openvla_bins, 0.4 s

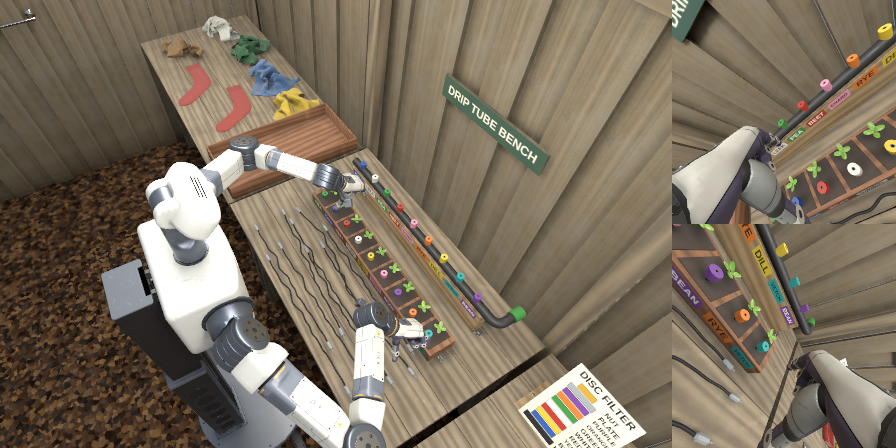R 222 366 1269, 24 86 46, 87 -40 29, 72, tips 15 -12 123, 15 106 124, 6 43 74, -10 40 66, -21 39 60. L 53 -82 1506, -6 49 87, -84 44 -31, 72, tips 15 12 123, 15 -106 124, 6 -44 75, -10 -40 66, -21 -39 59. Base. Camera 2204, -1 -60 -80

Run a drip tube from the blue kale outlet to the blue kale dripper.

128 128 128 128 128 128 190 128 128 128 128 128 128 128 128 128 128 128 128 128 128 128 49 117 195 160 114 142 191 128 128 128 128 128 128 128 128 128 128 128 128 128 128 128 128 128 128
